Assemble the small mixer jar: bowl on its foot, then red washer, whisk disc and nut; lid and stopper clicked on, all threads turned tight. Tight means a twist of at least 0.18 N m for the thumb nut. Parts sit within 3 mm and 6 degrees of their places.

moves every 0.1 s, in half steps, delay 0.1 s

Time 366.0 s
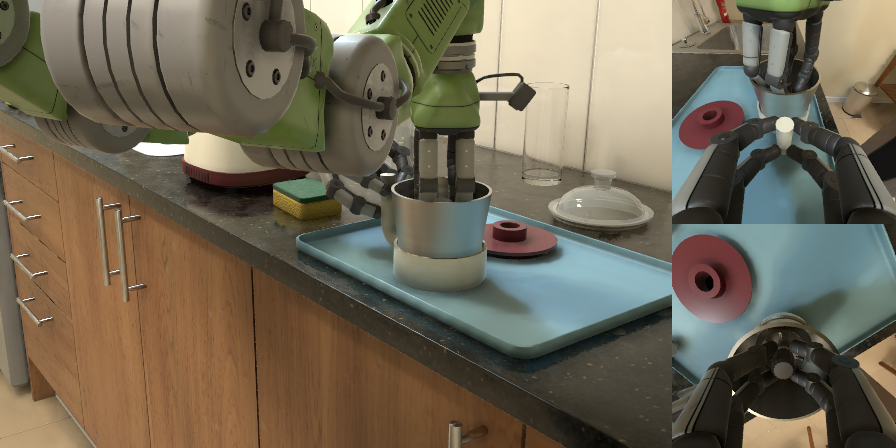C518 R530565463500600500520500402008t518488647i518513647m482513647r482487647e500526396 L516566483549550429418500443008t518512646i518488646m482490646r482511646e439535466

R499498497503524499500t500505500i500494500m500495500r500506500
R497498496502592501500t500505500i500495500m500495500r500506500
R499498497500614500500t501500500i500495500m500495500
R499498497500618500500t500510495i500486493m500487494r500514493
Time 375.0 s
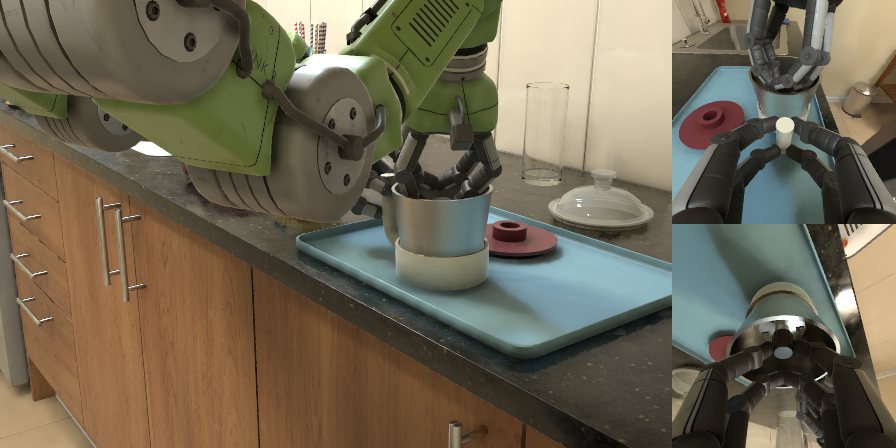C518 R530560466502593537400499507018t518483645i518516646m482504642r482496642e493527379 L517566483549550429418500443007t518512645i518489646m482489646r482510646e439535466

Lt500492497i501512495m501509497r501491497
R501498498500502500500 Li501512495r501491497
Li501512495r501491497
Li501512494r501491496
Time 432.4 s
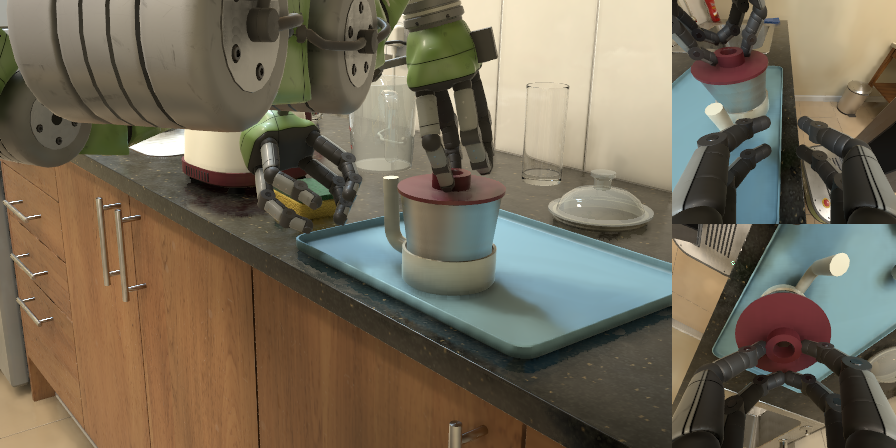C518 R536552459524597495528498596033t518476646i518524646m482506641r482494641e496513393 L499566472549551429418501443029t519522647i518477646m482478647r482523646e426536452

hold
R501506498t500520493i499471488m500492496r500508496
R499504497
R497502496
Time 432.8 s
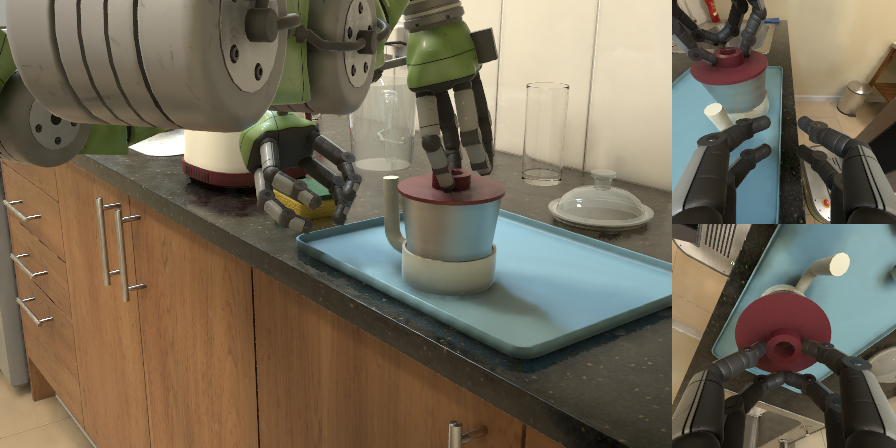C518 R536552459524597495528498596033t518476646i518525646m482506641r482494641e496513393 L499566472549551429418501443029t519522647i518477646m482478647r482523646e426536452

hold
R496500495
R495500497
hold
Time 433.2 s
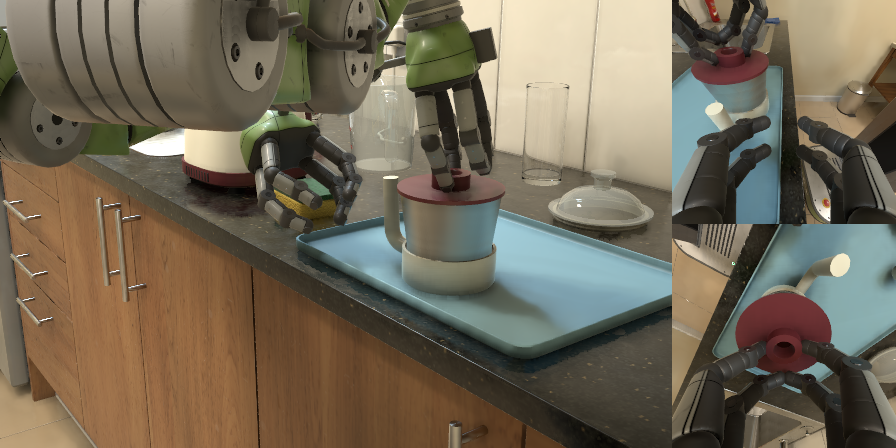C518 R536552459524597495528498596032t518476646i518525646m482506641r482494641e496513393 L499566472549551429418501443029t519522647i518477646m482478647r482523646e426536452

R496498500
R495498502
R497502501
R498504499t500519493i499472489m500493497r500507497
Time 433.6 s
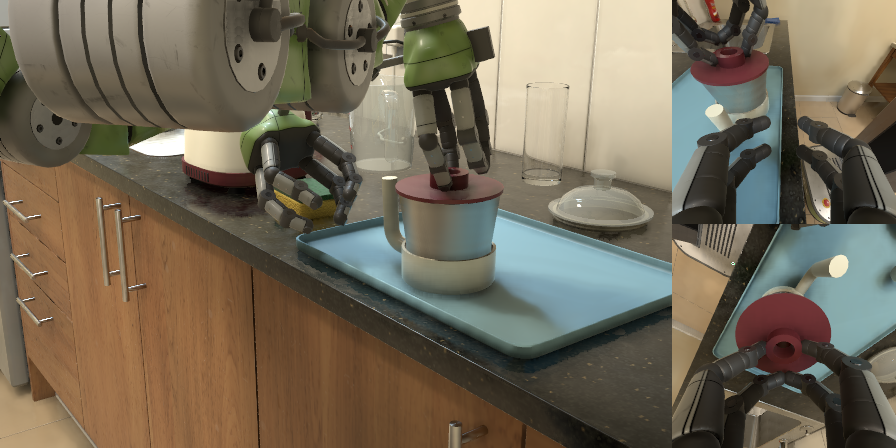C518 R535552460524597494528498596032t518476646i518524646m482506641r482494641e496513393 L499566472549551429418501443029t519522647i518477646m482478647r482523646e426536452

R498506499
hold
hold
R496502503
R498500504
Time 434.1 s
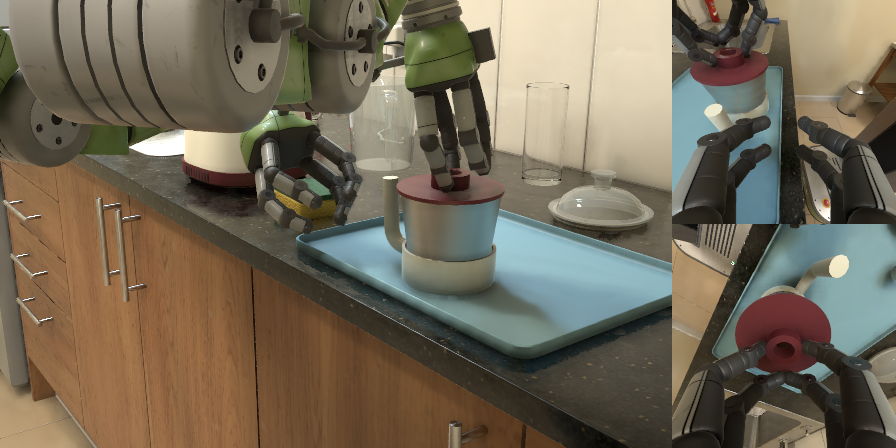C518 R535552460524597495528498596033t518476646i518524646m482506641r482494641e496513394 L499566472549551429418501443029t519522647i518477646m482478647r482523646e426536452

hold
R500500500
R502500501
R502498501
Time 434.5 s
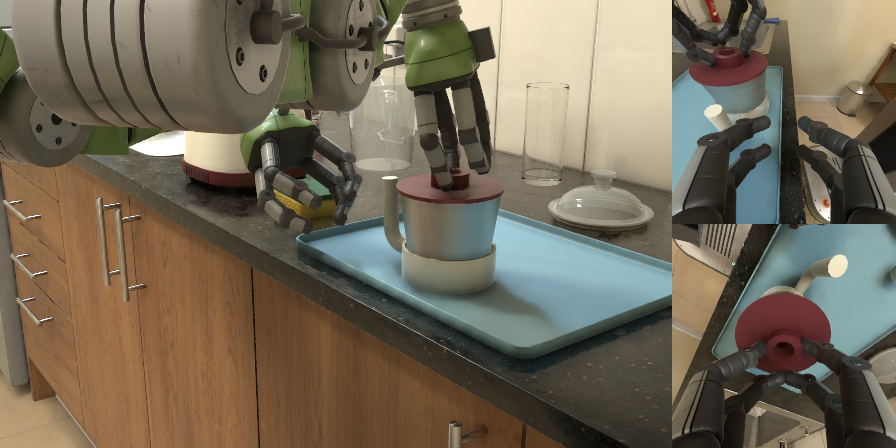C518 R536552460524597494528499596033t518476646i518524646m482506641r482494641e496513394 L499566472549551429418501443029t519522647i518477646m482478647r482523646e426536452

R503496499
R504500497
R501502498
R499504497
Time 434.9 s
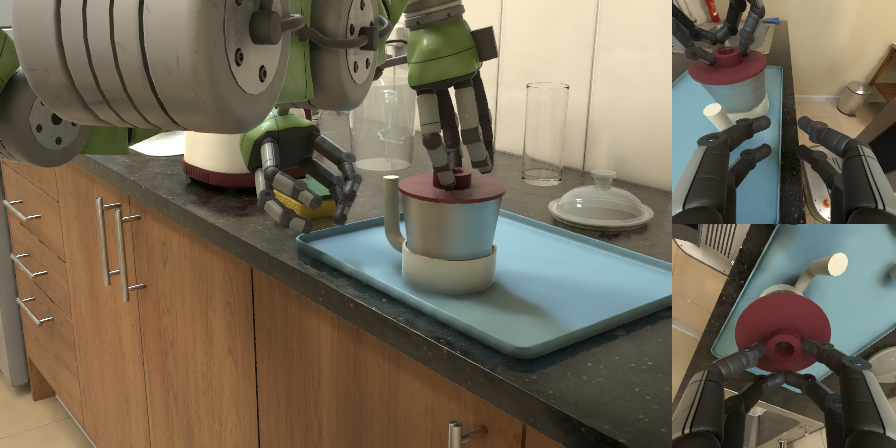C518 R536552460524597494528499596033t518476646i518524646m482506641r482494641e496513394 L499566472549551429418501443029t519522647i518477646m482478647r482523646e426536452

R498506499
R501506498
Rt500520493i499471488m500492496r500508496
R502504501
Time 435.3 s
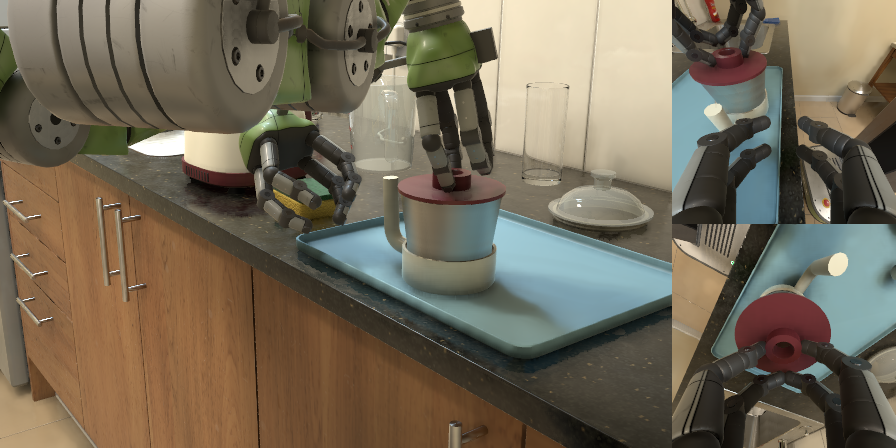C518 R536552460524597495528498596033t518476646i518524646m482506641r482494641e496513394 L499566472549551429418501443029t519522647i518477646m482478647r482523646e426536452

R504502497
R500502496
R499504497t500522493i499470488m500491496r500509496
hold
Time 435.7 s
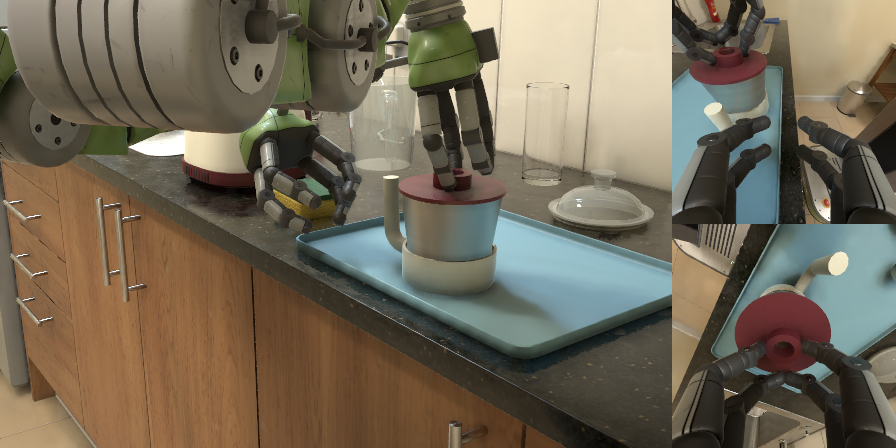C518 R536552460524597495528499596032t518476646i518524646m482506641r482494641e496513394 L499566472549551429418501443029t519522647i518477646m482478647r482523646e426536452

R499506497
R499508497t501521493i499472489m500492496r500508496
R500506496t501519493i499474490m500494497r500505497
R501504494t501517494i499476491m500496498r500504498
R502504492t500516495i499477492m500497499r500502499
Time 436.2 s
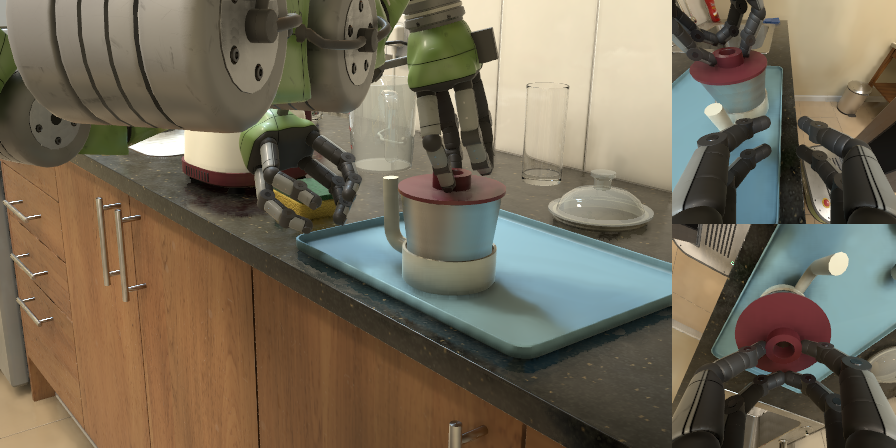C518 R536552460523597495528498596033t519476646i518524646m482506641r482494641e496513393 L499566472549551429418501443029t519522647i518477646m482478647r482523646e426536452

R499502493i499477492r500503499
R498500492t500517494i499475491m500495498r500505498
R498502490i499474491
R498500492t500516495i499475491m500496498r500504498
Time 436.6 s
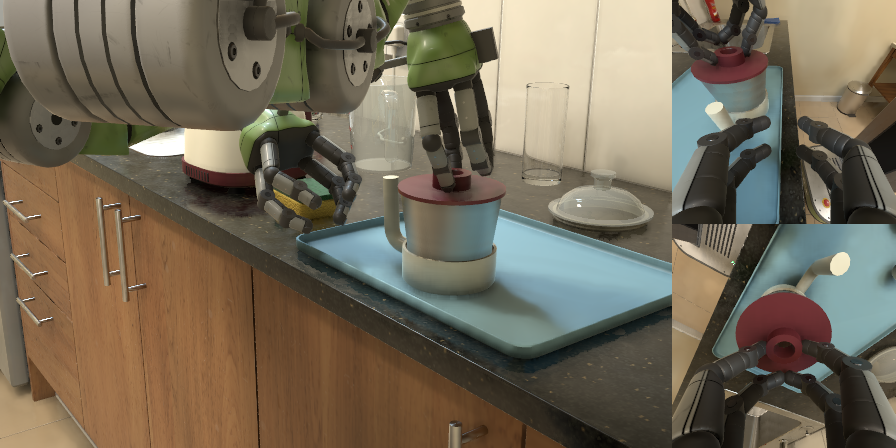C518 R536552459524597495528498596033t519476646i518525646m482506641r482494641e496513392 L499566472549551429418501443029t519522647i518477646m482478647r482523646e426536452

Ri499476491
R497502496i499476492m500497499r500503499
R497504496t500515495i499477492m500498499r500502499
R497506496t500514495i499478492m500499499r500501499
Rt500513496i499479493m500500499
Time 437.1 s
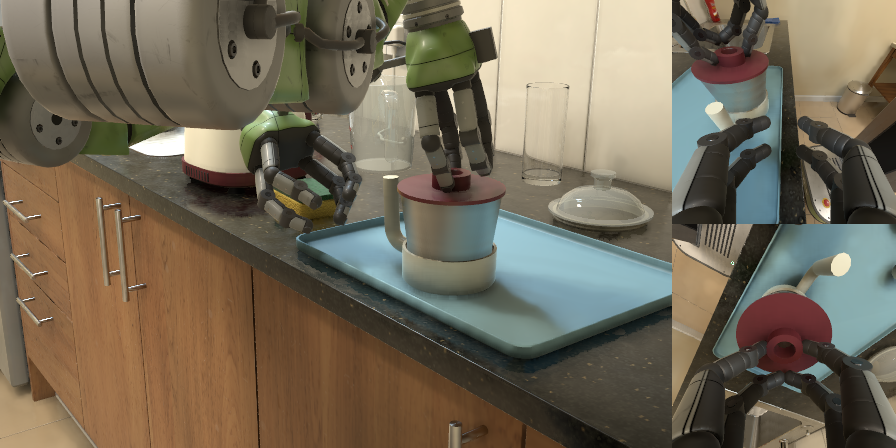C518 R536552459524597495528498596033t518477646i518526647m482507641r482493641e496513392 L499566472549551429418501443029t519522647i518477646m482478647r482523646e426536452

R498506495t500512497i499479494m500501500r500500499
R496506495t500515495i499473490m500496498r500504498
R496502495t500517494i499470489m500492497r500507497
R497504496i499471489
R499506497i499471489
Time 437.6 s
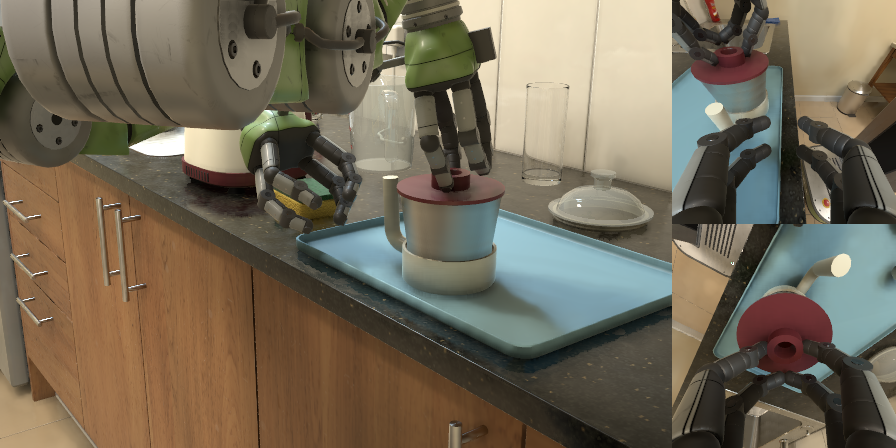C518 R536552459524597495528498596033t518477646i518526647m482506641r482494641e496513392 L499566472549551429418501443029t519522647i518477646m482478647r482523646e426536452

R499506497t500515495i499473490m500495498r500505498
Rt500514496i499474492m500497499r500503499
Rt501513496i499476492m500498499r500502499
R496506498i499477492m500499499
R494504499t501512496i499478493m500500499r500501500
Ri499479493m500501500r500500501
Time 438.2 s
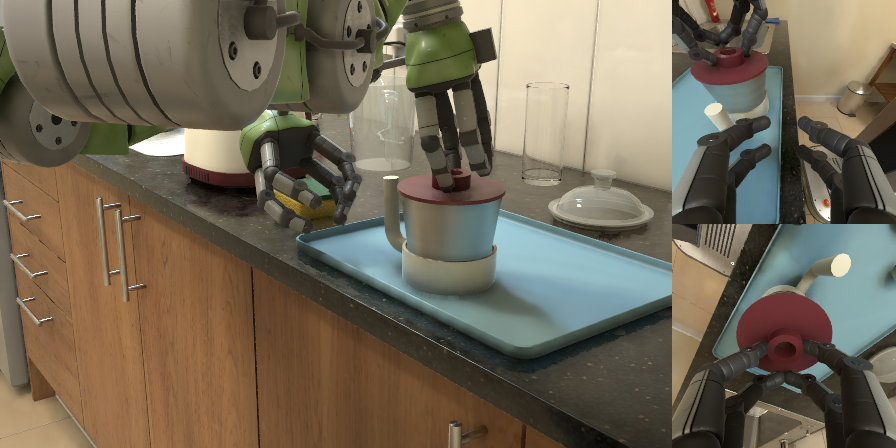C518 R536552459524597495528498596033t518477646i518526647m482507641r482494641e496513393 L499566472549551429418501443029t519522647i518477646m482478647r482523646e426536452

R494502499t500513496i499477492m500498499r500502499
R496500500t500514495i499474491m500496498r500504498
R497502501i499475492m500496499
R500504500i499476492r500503499
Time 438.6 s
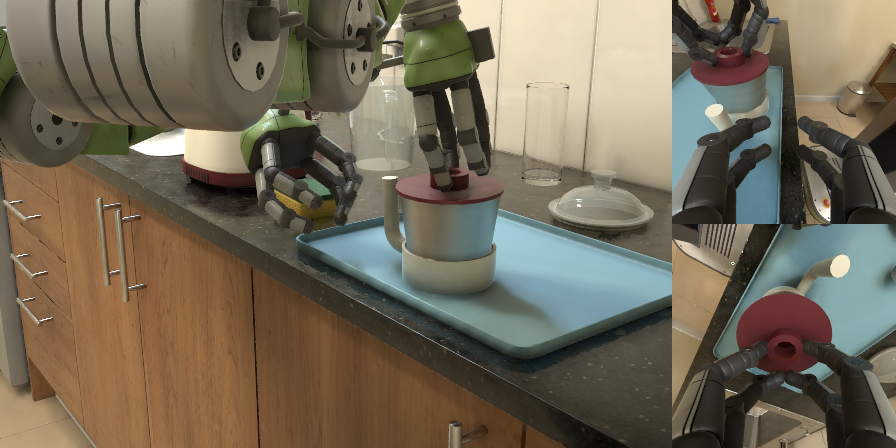C518 R535552459524597495528498596033t518477646i518526646m482507641r482494641e496513393 L499566472549551429418501443029t519522647i518477646m482478647r482523646e426536452

R498506499t500515495i499475491
Rt500516495i499474491m500496498r500504498
R496506498i499475491
R495504502t501515495i499476492m500497499r500503498
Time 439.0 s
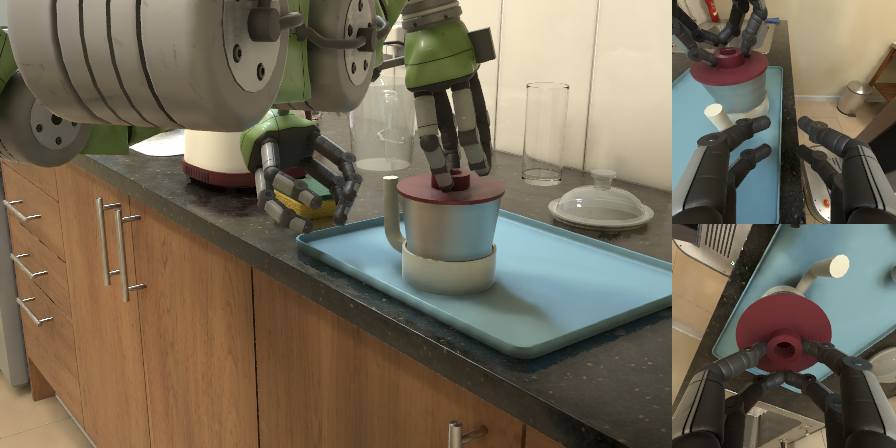C518 R535552459524597495528498596033t518476646i518525646m482506641r482494641e496513393 L499566472549551429418501443029t519522647i518477646m482478647r482523646e426536452

R494502503i499477492m500498499r500502499
Ri499477492
R498500504t500515495i499476492m500497499r500503499
R500502500t500516495i499475491m500496498r500504498
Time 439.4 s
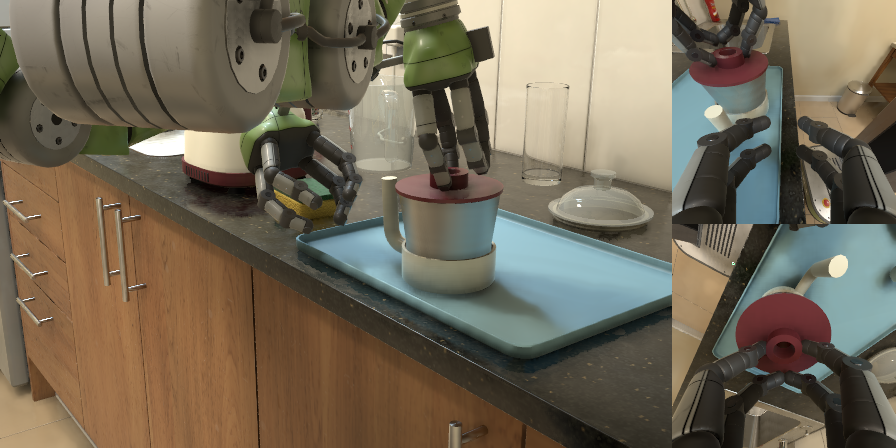C518 R535552460524597494528499596033t518476646i518525646m482507641r482493641e496512394 L499566472549551429418501443029t519522647i518477646m482478647r482523646e426536452

Ri499475491
R498504499i499475491
Ri499476491
R496506498i499476492m500497499
R497504501i499476492
